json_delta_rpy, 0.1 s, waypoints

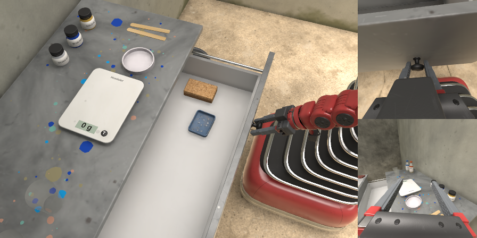R 625 67 425, 47 88 -7, 87 -48 -9, 80. L 268 210 68, 67 0 -74, 0 -100 0, 34. Camera 274 779 983, 22 -47 -85, -93 -37 -3

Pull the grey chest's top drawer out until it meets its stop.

{"right": {"position": {"x": -0.5, "y": -0.6, "z": 0.4}, "rotation": {"roll": 0.0, "pitch": -0.1, "yaw": 0.0}}, "left": {"position": {"x": -73.8, "y": -0.7, "z": -0.6}, "rotation": {"roll": -0.3, "pitch": 0.6, "yaw": 0.2}, "grip": 0.00}}
